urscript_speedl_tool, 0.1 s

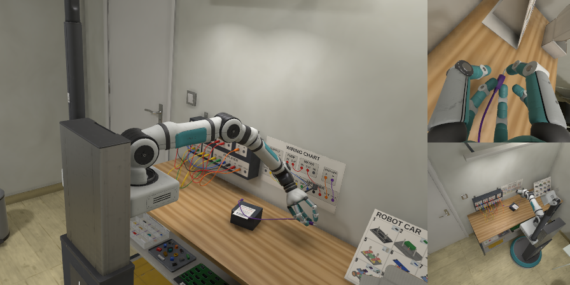R 487 803 1311, 49 69 -53, -84 22 -49, 40, tips 0 -36 146, 35 -12 146, 22 29 147, 3 11 144, -4 -10 144. Base. Camera 1688, 3 34 94, 100 -9 0

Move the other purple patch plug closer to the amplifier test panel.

speedl(in_tool([0.029, -0.020, -0.104, 0.11, -0.04, -0.13]), a=5)
rq_move(214)
set_thumb([0.000, 0.000, 0.000])
set_index([0.000, 0.000, 0.000])
set_middle([0.000, 0.000, 0.000])
set_ring([0.000, 0.000, 0.000])
set_little([0.000, 0.000, 0.000])
set_base([0.000, 0.000, 0.00])
